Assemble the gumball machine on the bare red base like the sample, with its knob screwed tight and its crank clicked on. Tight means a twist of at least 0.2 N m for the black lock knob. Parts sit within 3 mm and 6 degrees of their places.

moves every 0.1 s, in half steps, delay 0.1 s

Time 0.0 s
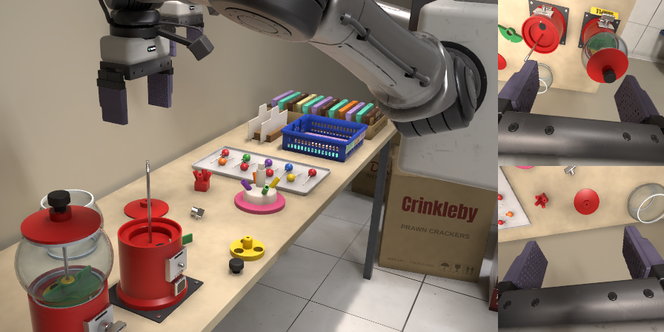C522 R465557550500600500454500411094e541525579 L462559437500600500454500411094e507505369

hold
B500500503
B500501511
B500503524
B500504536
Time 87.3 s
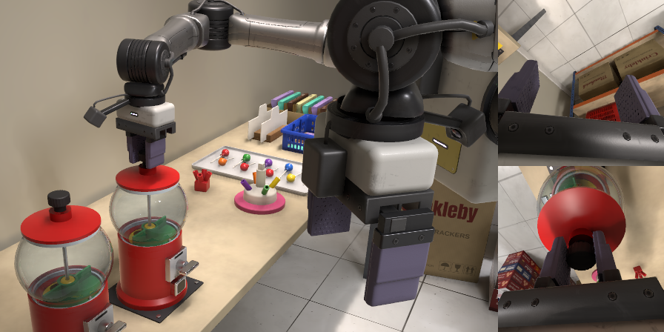C522 R458593473499600500431499573030e481541551 L525559339500600500530500405094e605505323

R502502503499626498500e501496502
R504502502499626498500
R504502502499626498510
R504502502499626498500e501496502
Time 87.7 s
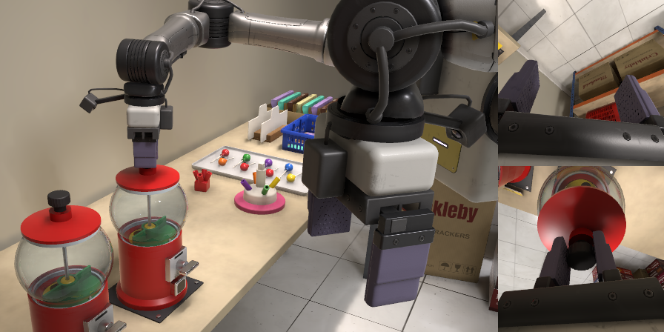C522 R458593473499600501513500599030e481540551 L525559339500600500530500405094e605505323

R503502501499618498500
R503502501500576500500
R503500501500532500500
hold
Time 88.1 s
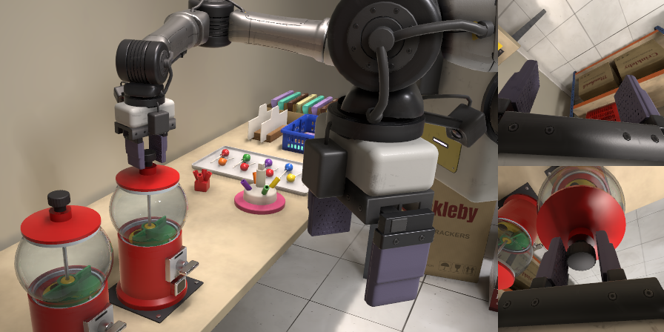C522 R458593474500600501572499569040e481539551 L525559339500600500530500405094e605505323

hold
hold
hold
R499500498500450500500
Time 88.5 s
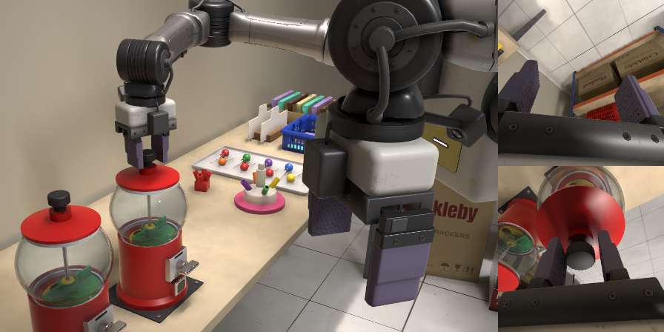C522 R458593474500600501573500568040e481539551 L525559339500600500530500405094e605505323

R499500498500400500500
R499502498500374500500e500502500
R500500500500374500500
R500500500500374500500
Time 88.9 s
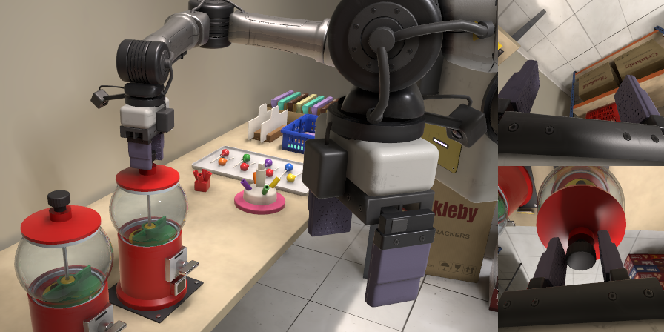C522 R458593473499600501504499600040e481540551 L525559339500600500530500405094e605505323

R502500499500374500500
R501500497500374500500e500500500
R502500499500374500500
R500500500500374500500
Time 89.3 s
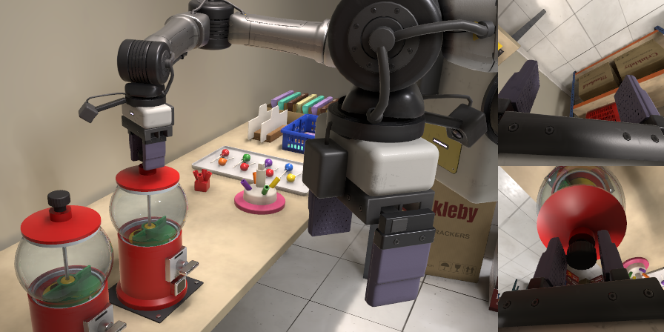C522 R458593473499600500424499565040e481541551 L525559339500600500530500405094e605505323

R500500500500374500500
R502500499500374500500e500500500
R503500501500374500500
R501500502500374500500
